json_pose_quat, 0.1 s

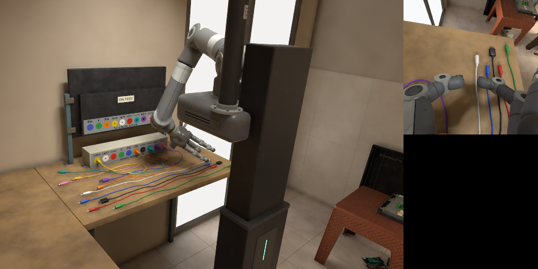R 469 -214 69, -8 -72 -69, -99 -2 13, 21, tips 0 -24 158, 30 123 159, 0 21 160, -30 123 159. Base. Camera -623 775 675, 69 -65 -33, -66 -74 8
{"arm": {"position": [0.469, -0.214, 0.069], "rotation": [0.315, 0.674, -0.626, 0.233], "gripper": 0.021, "thumb": [0.000, -0.024, 0.158], "index": [0.030, 0.123, 0.159], "middle": [0.000, 0.021, 0.160], "ring": [-0.030, 0.123, 0.159]}, "base": [0.000, 0.000, 0.000]}

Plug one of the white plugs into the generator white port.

{"arm": {"position": [0.459, -0.231, 0.058], "rotation": [0.326, 0.643, -0.661, 0.211], "gripper": 0.022, "index": [0.030, 0.125, 0.157], "middle": [0.000, 0.022, 0.160], "ring": [-0.030, 0.125, 0.157]}}
